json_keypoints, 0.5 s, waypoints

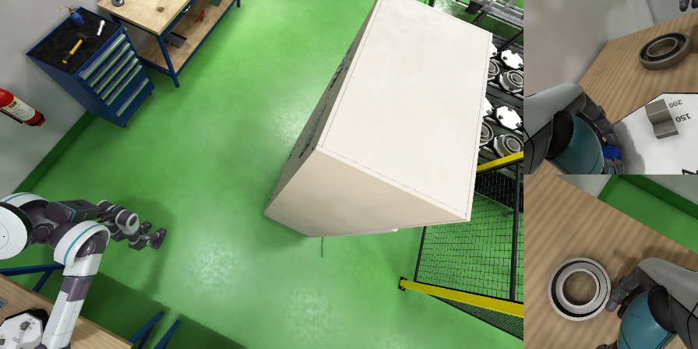R 752 -408 146, 16 70 -69, 5 -71 -70, 50, tips 21 23 153, 30 93 155, 5 93 154. L 841 -79 84, 2 -2 -100, -68 73 -3, 21, tips 22 -37 153, 30 -78 154, 6 -80 155. Base. Camera -265 916 1769, -33 -3 -95, -39 92 11
{"right": {"points": [733.8, -492.1, 229.5, 750.6, -382.9, 171.0, 754.4, -432.6, 121.4], "thumb": [21.4, 22.6, 153.4], "index": [30.3, 93.3, 154.7], "middle": [5.4, 93.3, 154.3]}, "left": {"points": [838.2, -76.3, 204.1, 827.0, -63.7, 83.5, 855.1, -93.8, 84.8], "thumb": [21.9, -37.2, 153.1], "index": [30.1, -77.8, 154.2], "middle": [5.5, -79.8, 154.7]}, "base": [0.0, 0.0, 0.000]}

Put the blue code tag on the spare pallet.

{"right": {"points": [733.8, -492.0, 229.2, 750.5, -382.7, 170.9, 754.3, -432.7, 121.0], "thumb": [21.4, 22.7, 153.4], "middle": [5.6, 94.0, 154.1]}, "left": {"points": [838.3, -76.2, 203.6, 821.5, -57.7, 82.8, 860.6, -99.6, 84.5], "thumb": [21.8, -27.5, 153.3], "index": [30.1, -88.3, 154.3], "middle": [5.5, -89.4, 154.8]}, "base": [0.1, 0.0, 0.000]}
